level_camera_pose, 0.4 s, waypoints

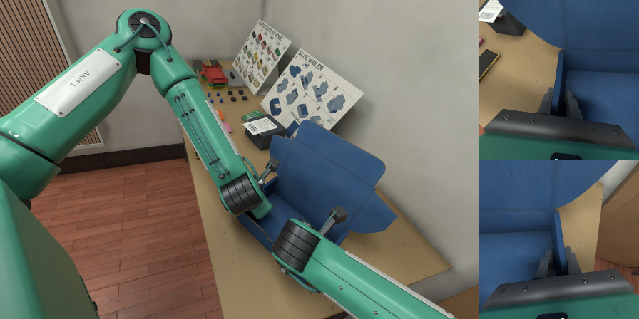R 258 530 244, 60 76 25, 65 -28 -71, 26. L 101 529 415, 31 77 56, 64 27 -72, 24. Base. Camera 573, 6 68 73, 100 -8 0
R564632311560576525565472429026 L525632354531577556564527428024 B500500500

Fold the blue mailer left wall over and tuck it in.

R564629311561575525564471429022 L525629354530576557564529429020
